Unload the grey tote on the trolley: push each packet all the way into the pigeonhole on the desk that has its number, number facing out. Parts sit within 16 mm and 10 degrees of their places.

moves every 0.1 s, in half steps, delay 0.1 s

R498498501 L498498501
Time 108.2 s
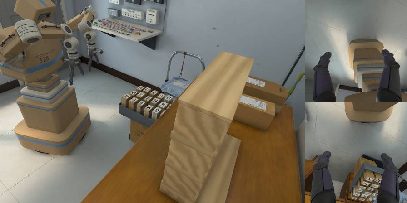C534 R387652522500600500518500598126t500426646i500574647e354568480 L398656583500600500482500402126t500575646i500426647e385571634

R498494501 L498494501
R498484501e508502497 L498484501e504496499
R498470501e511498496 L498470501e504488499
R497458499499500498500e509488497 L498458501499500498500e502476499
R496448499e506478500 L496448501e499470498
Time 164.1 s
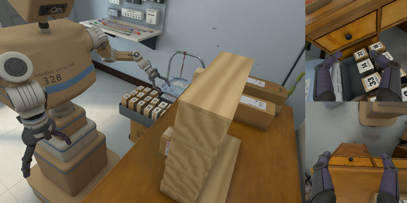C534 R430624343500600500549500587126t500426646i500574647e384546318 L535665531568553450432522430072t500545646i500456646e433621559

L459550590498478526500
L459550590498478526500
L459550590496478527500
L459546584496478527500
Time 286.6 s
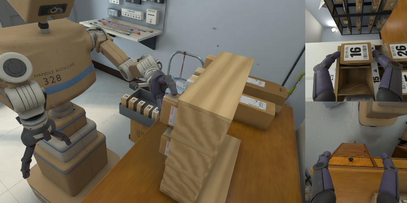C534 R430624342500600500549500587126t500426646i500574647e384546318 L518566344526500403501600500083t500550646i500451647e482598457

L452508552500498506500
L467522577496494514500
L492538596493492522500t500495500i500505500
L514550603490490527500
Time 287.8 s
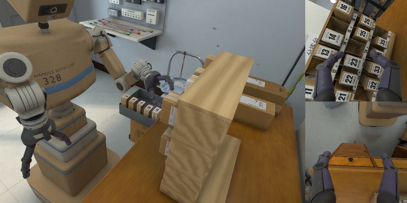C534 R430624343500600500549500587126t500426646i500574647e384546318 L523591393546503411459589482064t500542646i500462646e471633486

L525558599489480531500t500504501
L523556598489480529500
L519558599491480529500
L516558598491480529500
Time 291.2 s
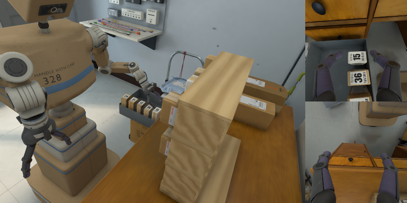C534 R430624343500600500549500587126t500426646i500574647e384546318 L526682505560572464447501415071t500544646i500457646e430636542

L499520498
L499544498
L499560498
L499562498
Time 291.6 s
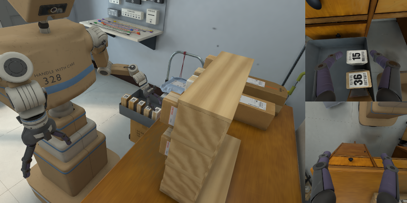C534 R430624343500600500549500587126t500426646i500574647e384546318 L526688504560572463447501415071t500544646i500457646e430638540

L499554498
L497538499t500494500i500506501
L498520501t500488500i500512501
L498508501t500488499i500512500
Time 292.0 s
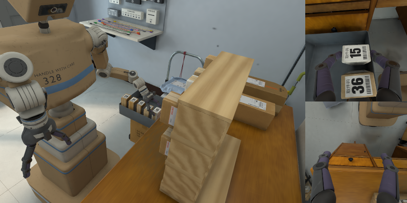C534 R430624343500600500549500587126t500426646i500574647e384546318 L526698504560571463447500415065t500541646i500459647e429640536

Lt500495499i500507499
L498498501t500484497i500526494
L498484501t500472492i500542485
L498468501t500467490i500547482
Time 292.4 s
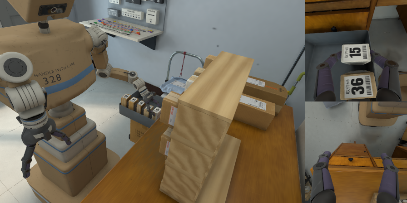C534 R430624343500600500549500587126t500426646i500574647e384546318 L526699504560572464447501415060t500538646i500462647e429640536

L498444501t500465489i500547481
L498420501t500466489i500547481
L500400500
L498390501
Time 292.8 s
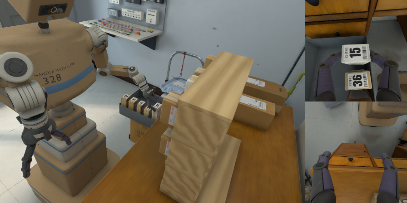C534 R430624343500600500549500587126t500426646i500574647e384546318 L526683504560571464448501415058t500537646i500463646e430637540

L496394501498508494500
L491402503497518486500
L484412503495526480500
L479420501496530476500
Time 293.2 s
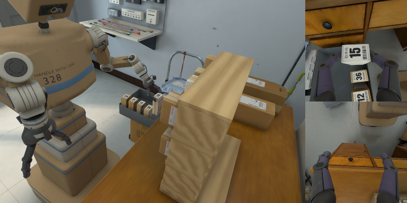C534 R430624343500600500549500587126t500426646i500574647e384546318 L525666504561567459441504419057t500537646i500463646e432633547

L475426496495532474500
L474428492495534474500
L472432486496534476500
L473434482496532476500
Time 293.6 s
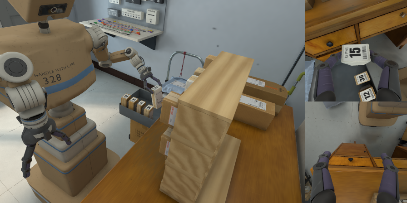C534 R430624343500600500549500587126t500426646i500574647e384546318 L519649502560554441424515436057t500537646i500463646e427627554

L473438475496532476500
L473440471495534474500
L477442463495532474500
L481442458495532474500
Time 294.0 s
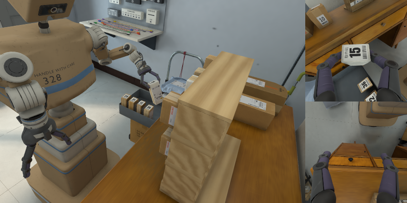C534 R430624343500600500549500587126t500426646i500574647e384546318 L514637496554542427416527454057t500537646i500463646e427625556

L485446450494532475500
L488448445493530473500
L490450440495528472500
L491450436494528470500
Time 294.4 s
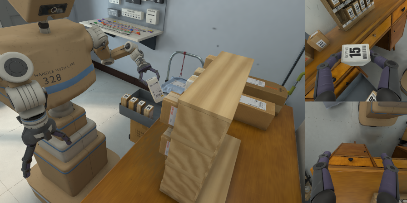C534 R430624343500600500549500587126t500426646i500574647e384546318 L512627486545532417414540469057t500537646i500463646e431625556

L495452430494528470500
L496454425494526468500
L498454418493524467500
L500454411495522466500
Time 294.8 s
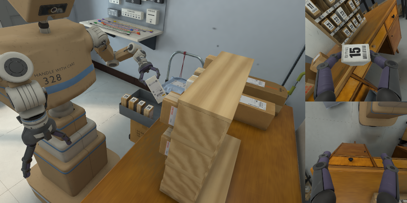C534 R430624343500600500549500587126t500426646i500574647e384546318 L510617469533519407421560484057t500537646i500463646e443628552

L501454403494520464500
L499458399496516463500
L496458394496512463500
L494458390499508465500
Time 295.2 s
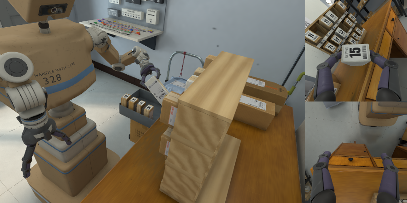C534 R430624343500600500549500587126t500426646i500574647e384546318 L511609451525510404435575491057t500537646i500463646e453630546

L488458390499506466500e560520416
L486458395500504468500
L479454395500502470500
L475450396500500470500
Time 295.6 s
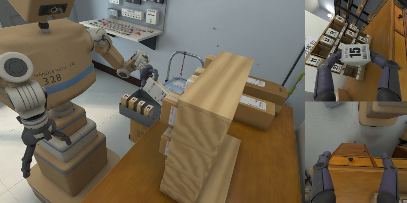C534 R430624343500600500549500587126t500426646i500574647e384546318 L509601428522504403454589493057t500537646i500463646e465633530

L472444400500500470500
L472440404501500472500
L469436407502498474500
L467432408502498474500
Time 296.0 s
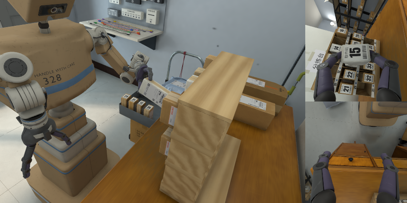C534 R430624343500600500549500587126t500426646i500574647e384546318 L503590408522500402473596494057t500537646i500463646e474633511

L464428413504498475500
L465424415505498477500e530452389
L465424421506496479500
L467430429506496481500
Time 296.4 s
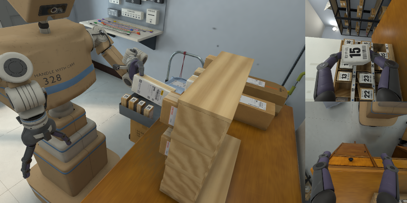C534 R430624343500600500549500587126t500426646i500574647e384546318 L497576389523499403490599497057t500537646i500463646e482625489

L472438442505496484500
L480454460504496488500
L489472480
hold
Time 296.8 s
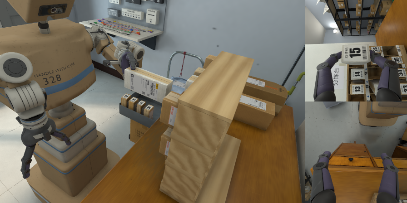C534 R430624342500600500549500587126t500426646i500574647e384546318 L492565378526500403501600500057t500537646i500463646e484614473

hold
hold
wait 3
L500496506
hold
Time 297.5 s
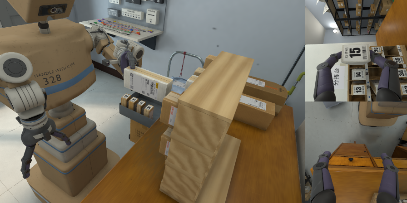C534 R430624342500600500549500587126t500426646i500574647e384546318 L492565378526500403500600500057t500537646i500463646e485613472

hold
hold
L517494494
L537494483499500498500
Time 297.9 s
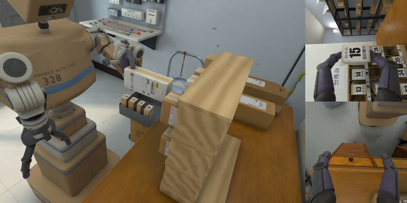C534 R430624342500600500549500587126t500426646i500574647e384546318 L493565377526500403500600501057t500537646i500463646e485613472

L550494474
L557494470
L566494465
L573496460
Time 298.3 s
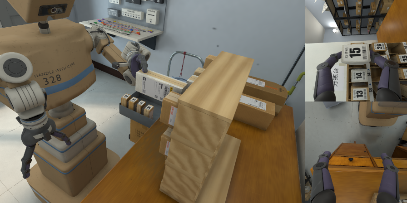C534 R430624342500600500549500587126t500426646i500574647e384546318 L505564370526500403501600501057t500537646i500463646e486610471

L579502458
L582508455
L577510459
L565508467t500475493i500538488
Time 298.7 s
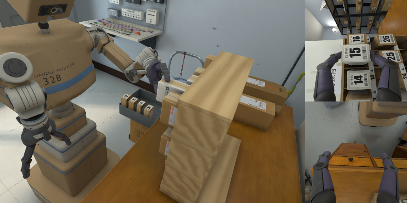C534 R430624342500600500549500587126t500426646i500574647e384546318 L521566360526500403501600500057t500537646i500463646e488603468

L545502478t500491499i500514498
L531498485t500501500i500499500
L516496492t500503500i500497500
Lt500504500i500496500
